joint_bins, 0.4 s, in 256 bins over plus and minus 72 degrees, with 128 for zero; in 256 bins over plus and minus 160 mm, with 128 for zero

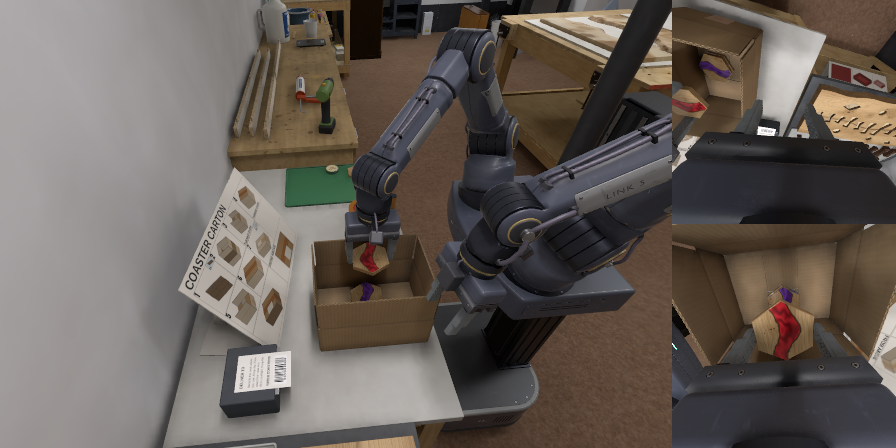R joints -48 55 -13 76 -6 62 132, 454 110 1015, 0 0 -100, 100 0 0, 82. L joints 24 -6 15 125 -26 44 14, 356 305 1074, 26 4 -97, -16 99 0, 60. Torso joints 579. Base. Camera 557 619 1591, -4 -74 -68, -100 8 -3

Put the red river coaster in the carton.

132 144 128 133 129 106 127 163 128 128 128 128 128 128 128 139 128 128 128 128
